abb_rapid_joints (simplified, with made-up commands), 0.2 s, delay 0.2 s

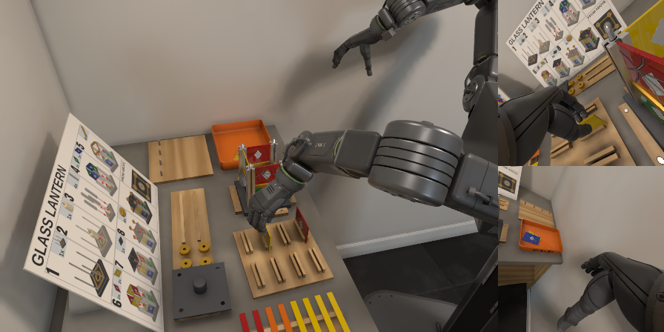R joints 11 125 12 131 98 -66 67, 400 -308 251, 0 0 -100, 95 -32 0, 81, tips 13 -10 103, 18 89 104, 3 90 105, -11 90 102, -24 88 86. L joints 123 19 -135 103 79 -67 119, 556 132 63, 0 0 -100, -80 -59 0, 11, tips 13 -28 105, 18 -51 106, 4 -51 106, -10 -51 103, -23 -53 92. Torso joints 655. Base. Camera 450 691 695, 19 -75 -64, -97 -23 -1
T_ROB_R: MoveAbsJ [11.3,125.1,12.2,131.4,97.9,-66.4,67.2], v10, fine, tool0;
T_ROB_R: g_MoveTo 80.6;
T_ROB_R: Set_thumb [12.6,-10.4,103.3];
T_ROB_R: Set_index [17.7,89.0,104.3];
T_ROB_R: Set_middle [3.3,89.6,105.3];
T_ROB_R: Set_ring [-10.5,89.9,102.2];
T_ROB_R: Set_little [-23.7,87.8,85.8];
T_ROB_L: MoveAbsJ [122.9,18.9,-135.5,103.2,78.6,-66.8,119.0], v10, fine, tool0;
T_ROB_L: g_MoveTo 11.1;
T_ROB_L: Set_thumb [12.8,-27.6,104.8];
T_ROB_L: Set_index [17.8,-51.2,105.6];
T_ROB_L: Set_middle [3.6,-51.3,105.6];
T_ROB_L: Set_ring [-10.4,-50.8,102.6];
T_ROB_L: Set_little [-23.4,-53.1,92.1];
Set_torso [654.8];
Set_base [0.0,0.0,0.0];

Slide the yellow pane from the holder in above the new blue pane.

T_ROB_L: g_MoveTo 0.0;
T_ROB_L: Set_thumb [12.8,-36.8,104.8];
T_ROB_L: Set_index [17.8,-41.7,105.7];
T_ROB_L: Set_middle [3.6,-42.2,105.6];
T_ROB_L: Set_ring [-10.4,-41.9,101.7];
T_ROB_L: Set_little [-23.5,-43.6,92.1];
Set_base [0.1,0.1,0.0];
